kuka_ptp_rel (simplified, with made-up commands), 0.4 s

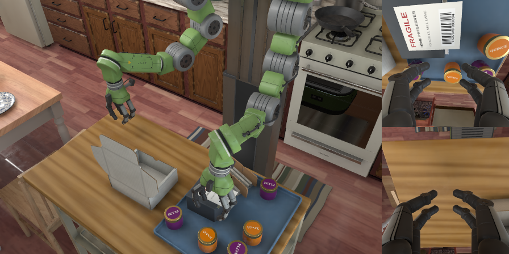R joints 16 -27 70 71 118 151 11, 426 -298 123, 0 0 -100, 0 100 0, 30, tips 18 -23 146, 18 23 146, -18 23 147, -18 -23 147. L joints 7 6 39 71 134 134 36, 575 239 121, 18 -4 -98, 0 100 -4, 62, tips 18 39 147, 18 -39 147, -18 -38 146, -18 39 146. Torso joints 826. Base. Camera 1086 593 1004, -58 -47 -67, -60 80 -4

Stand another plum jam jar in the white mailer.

R: GRIP(30.3)
L: PTP_REL {A1 8.39, A2 12.46, A3 -7.03, A4 -10.61, A5 5.03, A6 -7.71, A7 -3.95}
L: GRIP(61.4)
